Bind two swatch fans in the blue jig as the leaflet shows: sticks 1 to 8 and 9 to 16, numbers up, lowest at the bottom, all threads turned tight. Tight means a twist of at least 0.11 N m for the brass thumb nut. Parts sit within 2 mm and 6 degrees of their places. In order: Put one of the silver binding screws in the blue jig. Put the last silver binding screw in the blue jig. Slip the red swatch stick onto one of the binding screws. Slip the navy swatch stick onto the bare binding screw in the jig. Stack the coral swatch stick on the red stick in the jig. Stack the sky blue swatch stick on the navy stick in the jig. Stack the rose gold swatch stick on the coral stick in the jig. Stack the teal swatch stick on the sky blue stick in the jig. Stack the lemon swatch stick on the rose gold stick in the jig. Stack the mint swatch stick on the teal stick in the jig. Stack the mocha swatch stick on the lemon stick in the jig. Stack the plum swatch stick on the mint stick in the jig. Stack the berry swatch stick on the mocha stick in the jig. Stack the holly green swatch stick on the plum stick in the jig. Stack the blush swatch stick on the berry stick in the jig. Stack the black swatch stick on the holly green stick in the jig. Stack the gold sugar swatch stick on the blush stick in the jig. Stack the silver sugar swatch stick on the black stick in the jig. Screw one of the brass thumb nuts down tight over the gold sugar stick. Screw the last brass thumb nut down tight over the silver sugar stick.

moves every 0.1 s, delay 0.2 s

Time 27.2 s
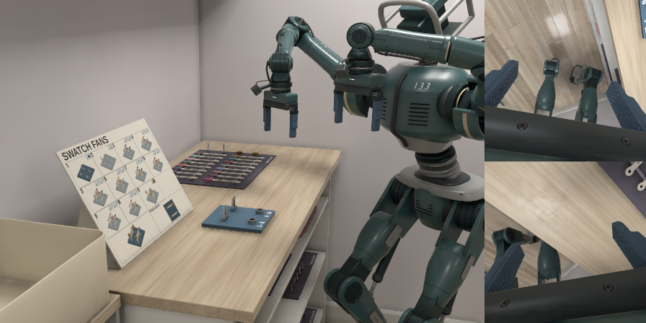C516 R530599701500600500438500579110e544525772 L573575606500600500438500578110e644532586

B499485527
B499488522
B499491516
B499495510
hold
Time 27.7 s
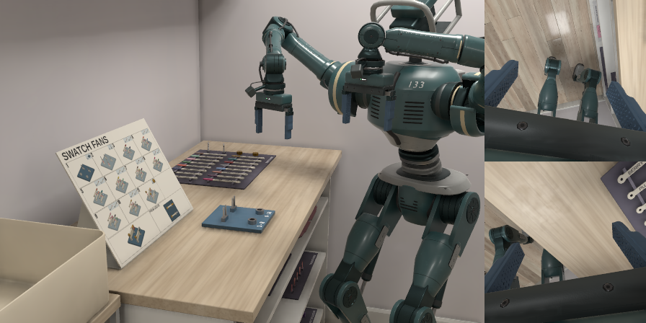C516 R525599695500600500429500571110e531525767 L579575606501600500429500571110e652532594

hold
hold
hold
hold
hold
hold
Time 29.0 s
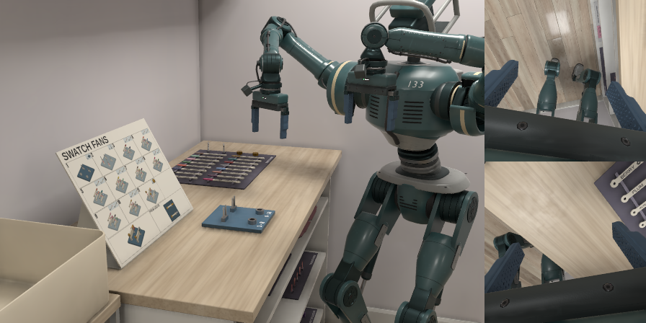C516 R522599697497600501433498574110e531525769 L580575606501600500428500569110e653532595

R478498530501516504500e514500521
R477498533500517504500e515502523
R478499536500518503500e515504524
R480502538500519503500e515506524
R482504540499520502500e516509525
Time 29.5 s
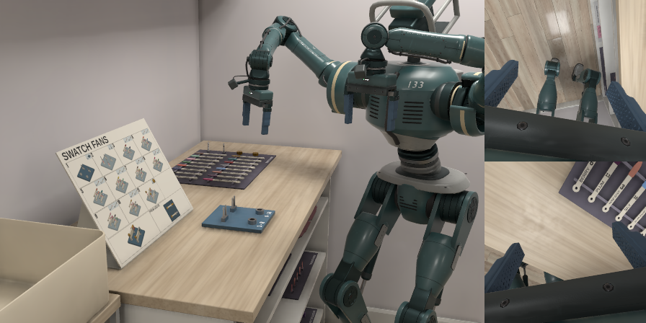C516 R511598711492600502455494589110e537526779 L580575606501600500428500569110e653532595

R486506540499520501500e516511525
R489509539499519500500e515513523
R492512537499518499500e513515522
R495514533499517499500e511517520
R497516530499516498500e510518518
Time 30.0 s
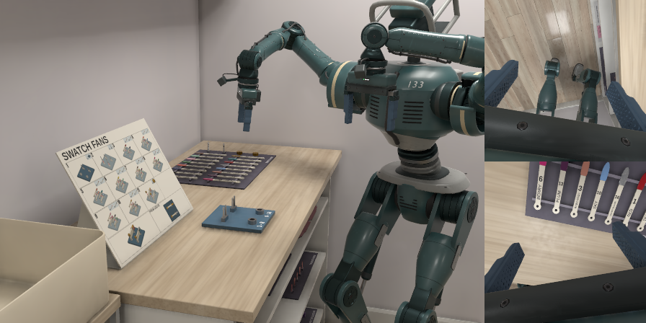C516 R502600732490599503489496599110e545531793 L580575606501600500428500569110e653532595

R500517526498514497500e509519516
R501517521498512497500e508517514
R502516517499511498500e506516511
R503515514500509498500e504515509
R503514511499507497500e503513507
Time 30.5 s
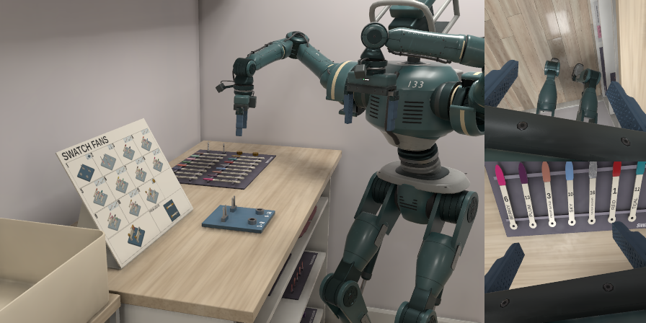C516 R501609746496600501516500599110e551540802 L580575606501600500428500569110e653532595

R503511508499505498500e502510505
R502508505500504498500e501508504
R501505503500503499500e500505502
hold
hold
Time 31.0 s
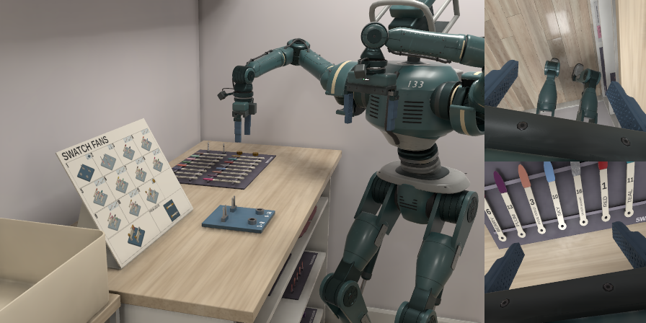C516 R502615752500600500528500596110e552546806 L580575606501600500428500569110e653532595

hold
R498500507500499500489
R496500515500498500470
R494500524500498500500
R492500528500497500464
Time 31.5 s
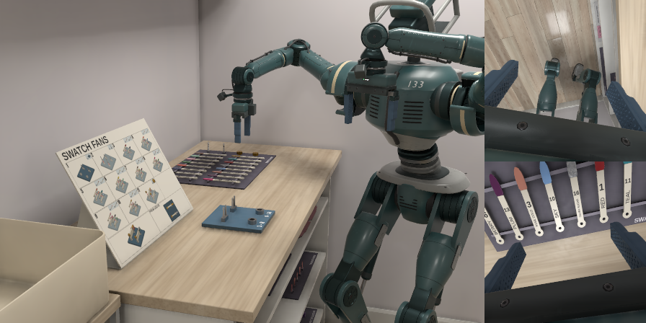C516 R502616754500600500528500596101e553547806 L580575605501600500428500569110e653532595

R491501531500497500500
R491503532500497500462
R491504532501496500500
R491505532501496500473
R490506537501496500500
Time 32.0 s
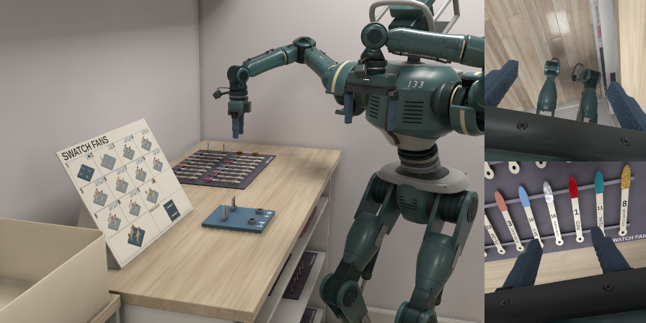C516 R497617769500600499523500597056e559545808 L580575606501600500428500569110e653532595

R488509542500496500500
R487512545500495500500
R486515547501495500500
R486518548501495501500
R487519548501495501500
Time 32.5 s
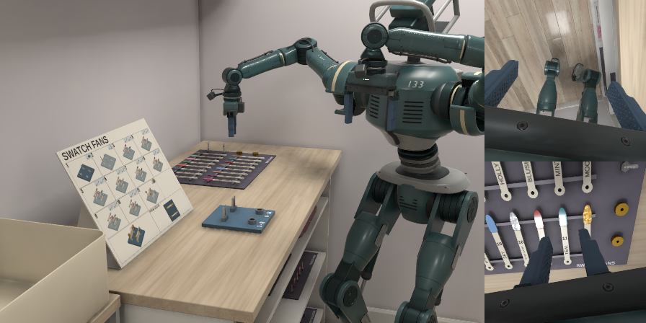C516 R491621790501600500515500599034e561546809 L580575606501600500428500569110e653532595

R488519546501495500500
R488517541501495500500
R490514533500496500500
R494509522500497500500
R497505511
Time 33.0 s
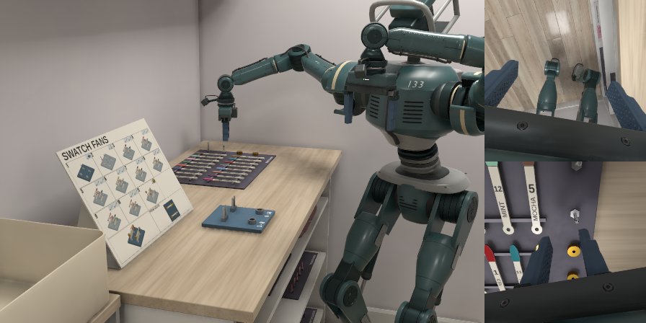C516 R485630811500600500507500600034e556552809 L580575606501600500428500569110e653532595

hold
hold
hold
R498507498501501500489
R497514496500502500484
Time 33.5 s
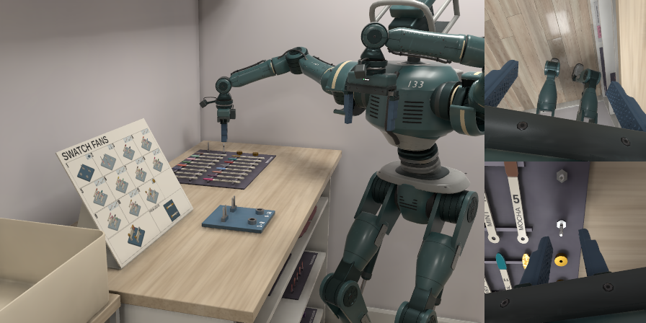C516 R484633817500600500505500600034e554554809 L580575606501600500428500569110e653532595

R498517496
R499514499
R500508500
hold
hold
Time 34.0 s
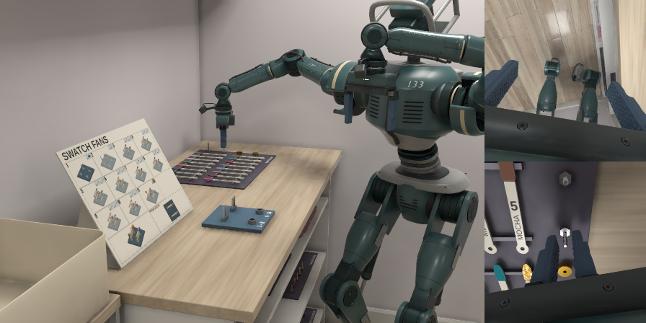C516 R483639816500600500506500600018e552556808 L580575606501600500428500569110e653532595

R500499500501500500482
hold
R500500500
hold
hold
